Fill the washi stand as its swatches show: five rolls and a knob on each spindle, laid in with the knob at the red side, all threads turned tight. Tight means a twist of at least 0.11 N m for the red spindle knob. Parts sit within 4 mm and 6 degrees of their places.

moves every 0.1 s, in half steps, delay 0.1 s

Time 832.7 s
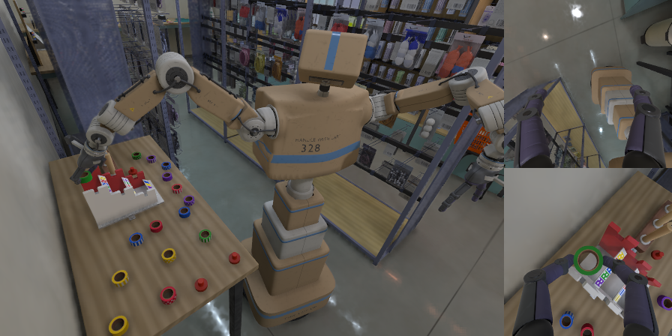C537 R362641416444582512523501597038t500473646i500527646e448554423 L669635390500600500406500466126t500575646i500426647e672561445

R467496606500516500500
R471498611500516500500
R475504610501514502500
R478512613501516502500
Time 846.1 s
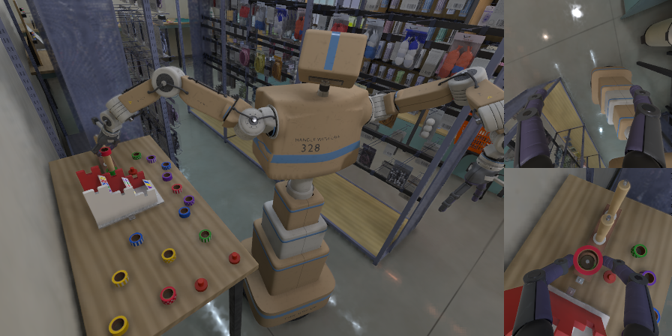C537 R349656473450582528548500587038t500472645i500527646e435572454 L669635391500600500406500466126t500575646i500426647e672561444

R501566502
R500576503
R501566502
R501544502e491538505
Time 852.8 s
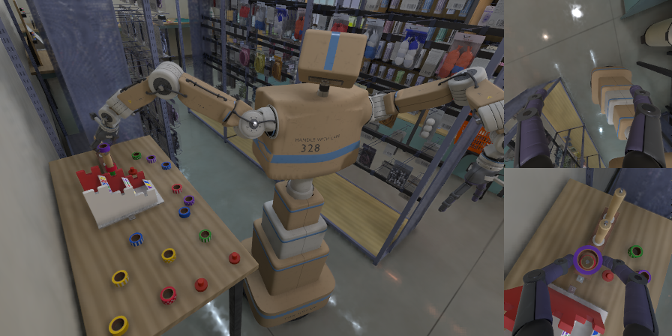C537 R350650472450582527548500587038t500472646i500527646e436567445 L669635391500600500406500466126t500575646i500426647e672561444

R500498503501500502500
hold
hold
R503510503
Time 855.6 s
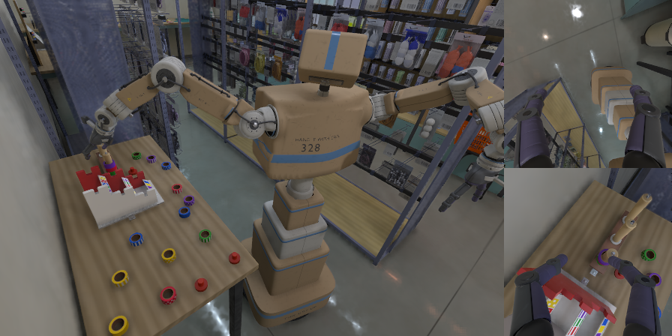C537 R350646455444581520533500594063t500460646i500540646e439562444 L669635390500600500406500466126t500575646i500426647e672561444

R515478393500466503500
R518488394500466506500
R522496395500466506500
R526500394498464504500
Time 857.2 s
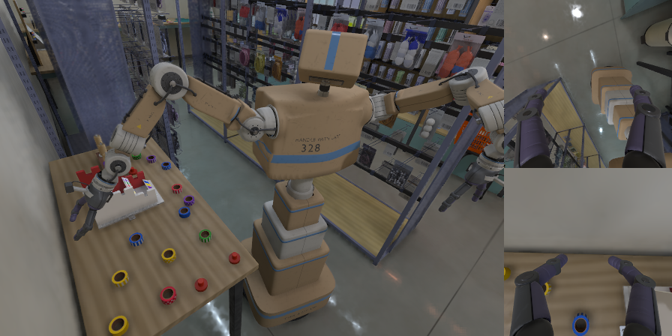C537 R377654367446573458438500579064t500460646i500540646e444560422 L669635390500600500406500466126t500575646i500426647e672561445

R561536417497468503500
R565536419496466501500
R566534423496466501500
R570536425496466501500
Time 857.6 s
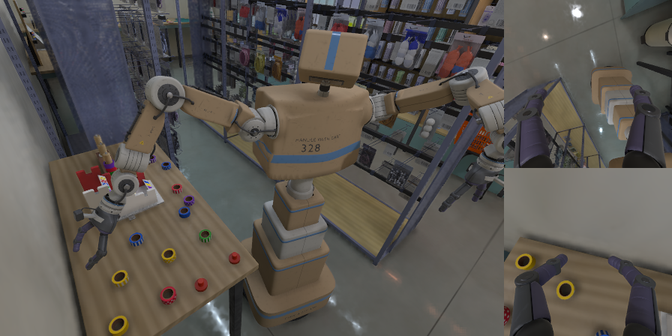C537 R390662349457571445421500562064t500460646i500540646e442567417 L669635390500600500406500466126t500575646i500426647e672561445

R570534425496468501500
R572534427494468502500
R573534431494468502500
R572534437496470501500
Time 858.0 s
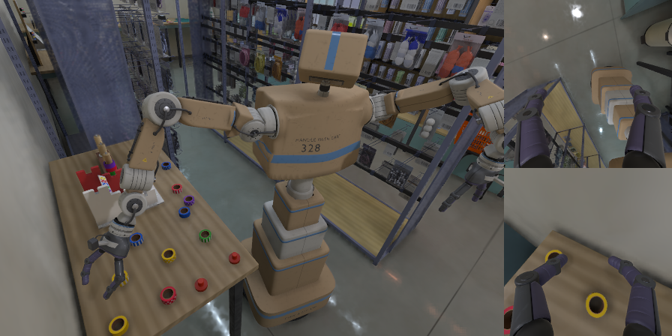C537 R405671332470569434409500542064t500460646i500540646e439576412 L669635390500600500406500466126t500575646i500426647e672561445

R569534442497472500500
R549530459497480500500
R530526477497488500500
R515514493
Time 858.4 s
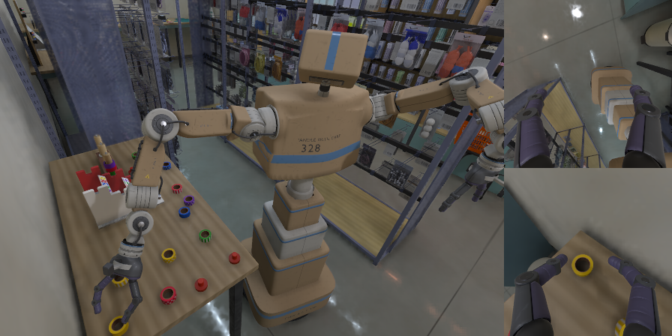C537 R417678320481568429403500526064t500460646i500540646e437588409 L669635390500600500406500466126t500575646i500426647e672561445

R507504499
hold
hold
hold
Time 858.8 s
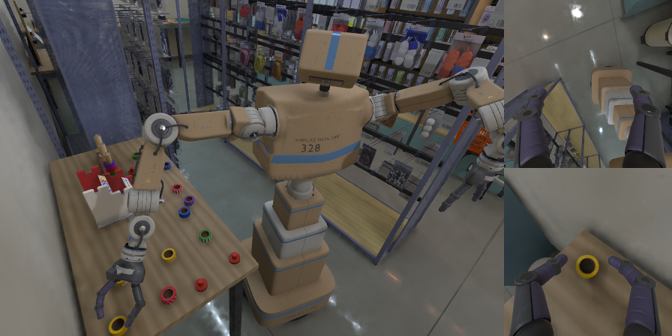C537 R418680319482567428403500524064t500460646i500540646e436592410 L669635390500600500406500466126t500575646i500426647e672561445

hold
R501494504
R500492506
hold
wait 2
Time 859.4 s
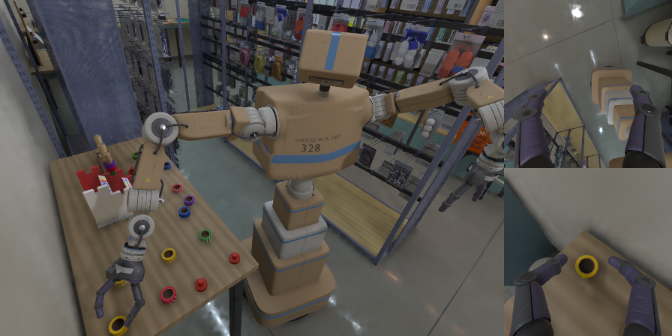C537 R418680319482567428403500524064t500460646i500540646e436592410 L669635390500600500406500466126t500575646i500426647e672561445

R503508503t500505500i500495500
R504522505
R501532504498498501500t500505500i500495500
R501536504t500505500i500495500
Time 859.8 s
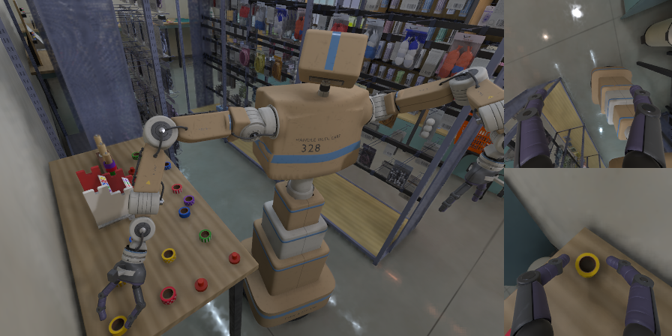C537 R418683319482567428403500524056t500464646i500536646e436595410 L669635390500600500406500466126t500575646i500426647e672561445

R501530504i500495500
R501518504t500504500i500495500
R501506504t500504500i500495500
Rt500504500i500495500
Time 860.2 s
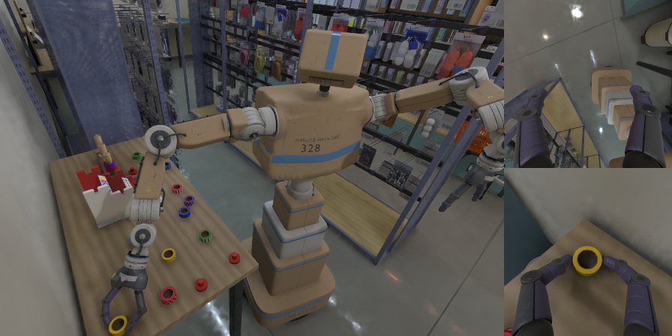C537 R418690319482567428403500524045t500469646i500531646e434604412 L669635390500600500406500466126t500575646i500426647e672561445

Rt500504500i500495500
Rt500501500i500499500
R501492504t500504499i500493498
R499478511500502500500t500508498i500487496
R494460521500506500500t500511497i500483495
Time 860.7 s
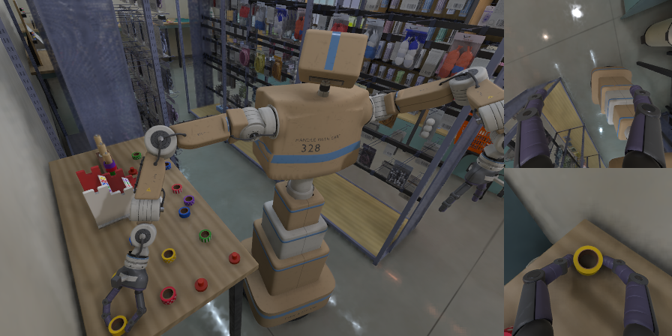C537 R418689320482567428403500524040t500471646i500528646e434604412 L669635390500600500406500466126t500575646i500426647e672561445

R485448544500512500500i500485496
R474444569500518500500t500511497i500484496
R464444585500524500500
R460448592500528500500
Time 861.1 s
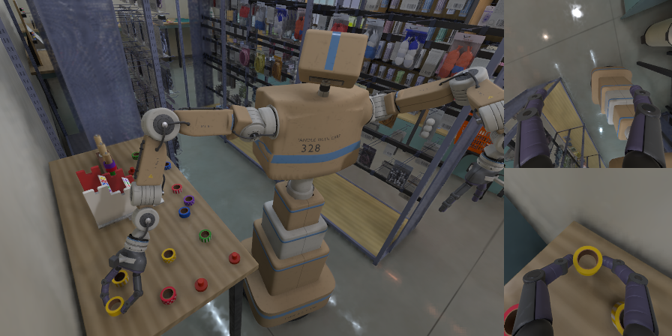C537 R414679330475567430406500533038t500472646i500526646e438586409 L669635390500600500406500466126t500575646i500426647e672561445

R458450593500528500500
R459450594500528500500
R461452593501528502500
R461452593501528502500
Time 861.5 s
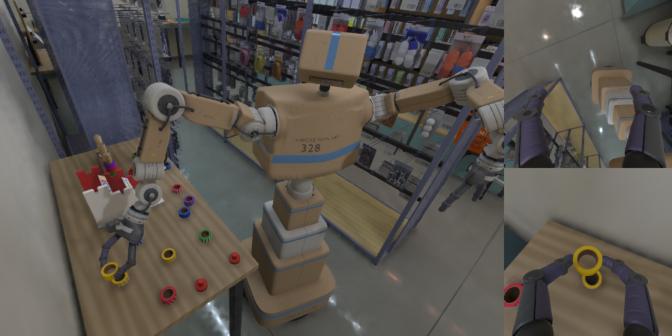C537 R405669349462567436414500552038t500472646i500526646e442570411 L669635390500600500406500466126t500575646i500426647e672561445

R461452593500526500500
R461452590500526500500
R459450594500528500500
R461452590500528500500
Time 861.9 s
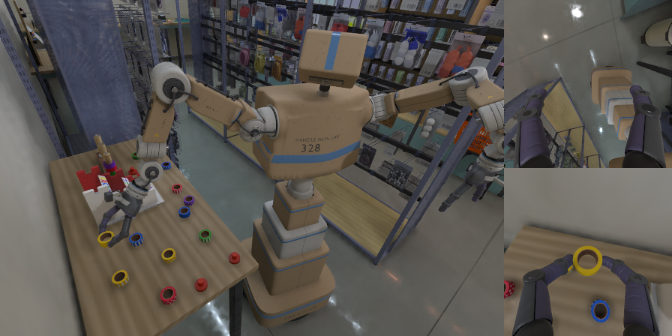C537 R397659369450567445426500568038t500472646i500526646e447559417 L669635391500600500406500466126t500575646i500426647e672561445

R461452590500528500500
R460450592501528502500
R460450592501526502500
R460452592500526500500
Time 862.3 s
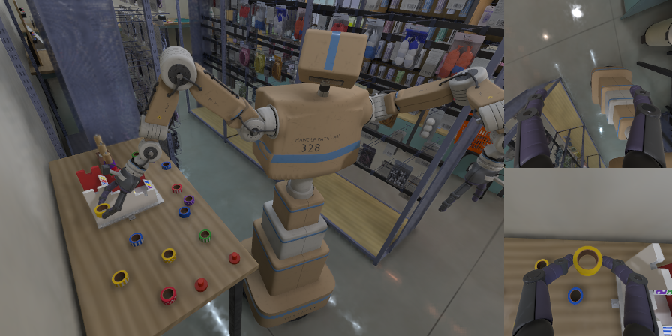C537 R388650388440567456441500581038t500472646i500526646e451551423 L669635390500600500406500466126t500575646i500426647e672561445

R460458592502528499500
R458464596502530499500
R458474599500530500500e505494509
R456486600501530502500e494506500
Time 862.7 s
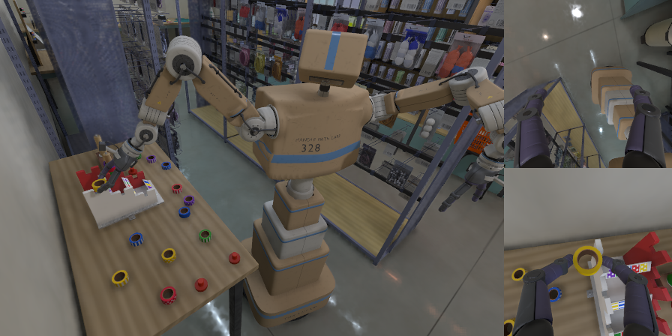C537 R379642408433567469459501591038t500472646i500526646e455546428 L669635390500600500406500466126t500575646i500426647e672561445

R455494598501530502500e486512502
R455498598500530500500e482514510
R453498602500530500500
R456498603500530500500
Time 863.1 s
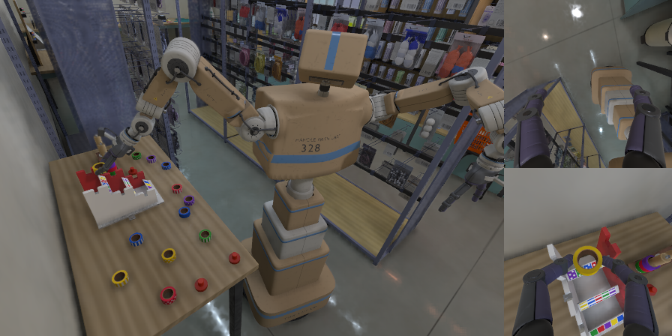C537 R369641429428567484479501598038t500472646i500526646e452548430 L669635390500600500406500466126t500575646i500426647e672561445

R456500600501530502500
R456504600501530502500
R455510598501530502500
R456516597500530500500
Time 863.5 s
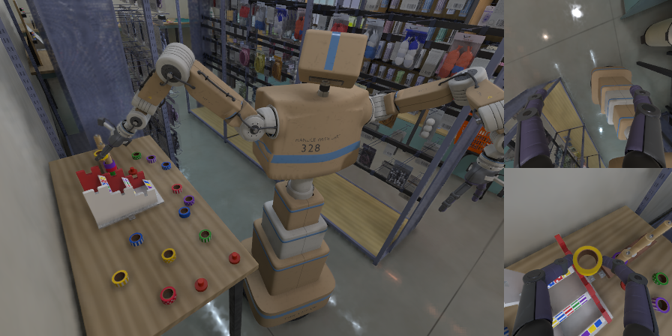C537 R360642451426567500501500600038t500472646i500526646e447552435 L669635390500600500406500466126t500575646i500426647e672561445

R460520592500528500500
R462522585501526502500
R472524563501520502500
R484522537501512502500
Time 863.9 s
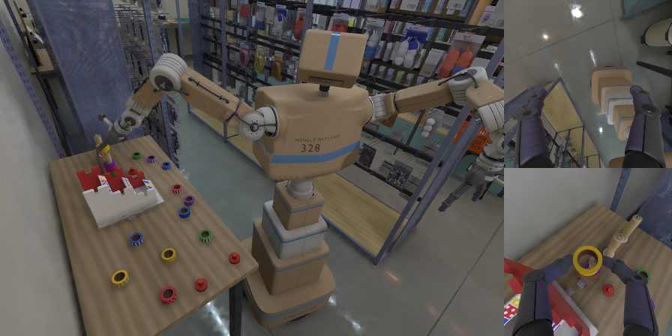C537 R351647469427567514520500598038t500472646i500526646e440561440 L669635391500600500406500466126t500575646i500426647e672561444

R494514518
R499504508500502500500
hold
hold
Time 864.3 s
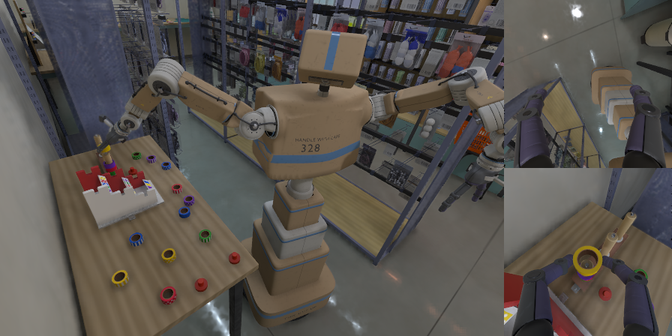C537 R350650473428567517524500597038t500472646i500526646e437565441 L669635390500600500406500466126t500575646i500426647e672561444

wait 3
R501498502
R501500502
hold
hold
